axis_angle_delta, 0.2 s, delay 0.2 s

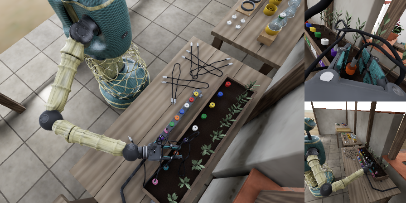R 904 -443 131, 80 59 -13, 59 -80 0, 34. Camera 931 -605 1100, -28 30 -91, 81 59 -5

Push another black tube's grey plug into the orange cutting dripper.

position: 0.0 -0.1 0.0; gripper: 0.0
